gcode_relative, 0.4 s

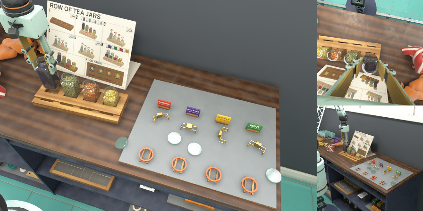R 614 260 985, 0 0 -100, -5 100 0, 57. Base. Camera 50 -351 1656, 60 15 -78, 29 -96 4

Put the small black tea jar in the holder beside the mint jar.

G91 G1 X0.8 Y-1.0 Z-14.3 A0.0 B0.0 C0.0 S47.3
